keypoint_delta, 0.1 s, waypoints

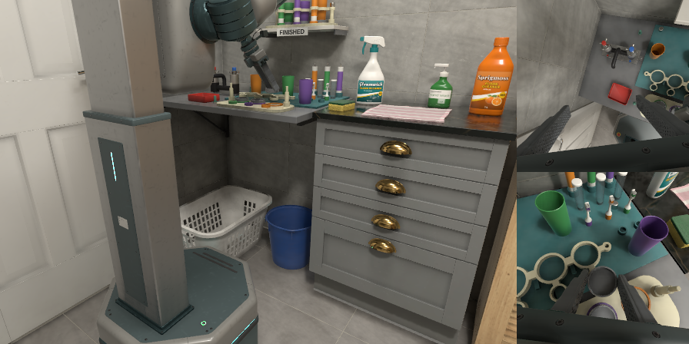R 58 146 1430, 49 85 21, 38 1 -93, 57. L -229 -241 1576, -21 95 24, 95 25 -16, 128. Base. Camera 1093, 0 35 94, 100 1 0

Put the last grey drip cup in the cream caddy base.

R502507445514501485496500488 L500500500 B501499500
